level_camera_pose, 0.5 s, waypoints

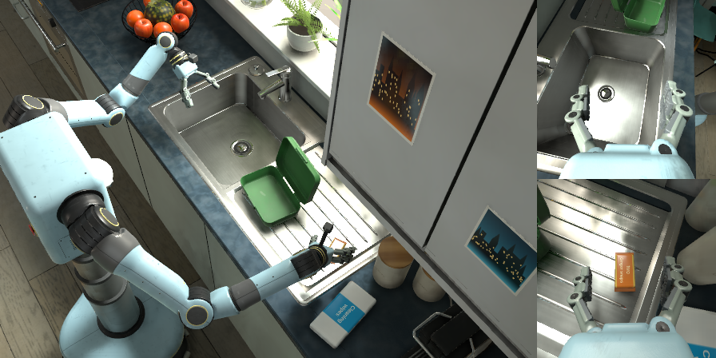R 211 1561 877, 46 64 62, 85 -12 -51, 101. L -219 1473 1419, 54 65 -54, -71 0 -71, 104. Camera 1620, 0 81 59, 100 0 0
R553890469546564562585488449101 L445868605554565446429500429104

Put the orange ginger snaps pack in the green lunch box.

R555900474546564562585488449080 L445868605554565446430500429104
